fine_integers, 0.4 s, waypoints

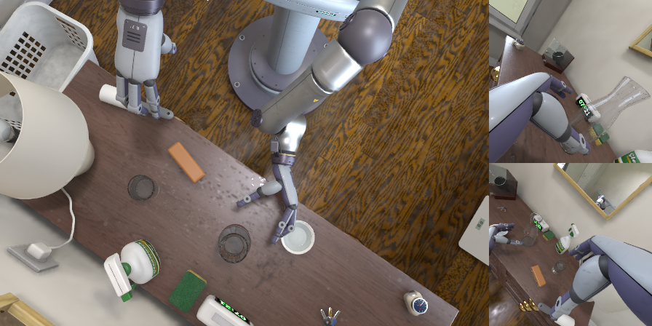R 557 -200 1095, 0 0 -100, 100 0 0, 106, tips 16 -12 136, 28 115 137, 6 116 138, -18 116 134. L 749 61 824, 86 -46 -22, -48 -88 -1, 106, tips 16 10 136, 28 -113 138, 5 -112 138, -17 -113 134. Camera 739 7 1715, -13 -3 -99, -29 96 1
55720,-19991,109494,-22207,-22220,-5,10560,1640,-1215,13572,2838,11469,13733,550,11575,13786,-1762,11578,13388,74945,6065,82372,21735,-5621,17381,10560,1635,994,13623,2816,-11262,13802,550,-11241,13803,-1738,-11325,13413

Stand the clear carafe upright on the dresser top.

done
